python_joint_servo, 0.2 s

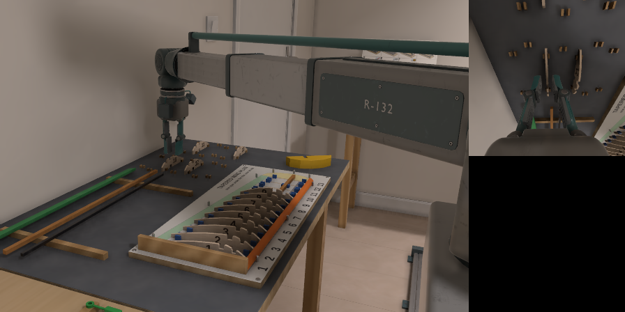R joints 37 89 229 227 0 -88 53, 781 -553 48, 0 0 -100, -100 0 0, 20. Torso joints 659. Camera 171 502 397, 36 -89 -29, -92 -39 2
arm.servo_j([0.648, 1.545, 0.229, 0.227, 0.002, -1.543, 0.923])
arm.gripper.move(0.020)
torso.move(0.659)

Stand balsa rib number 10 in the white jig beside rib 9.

arm.servo_j([0.649, 1.526, 0.229, 0.228, 0.002, -1.523, 0.922])
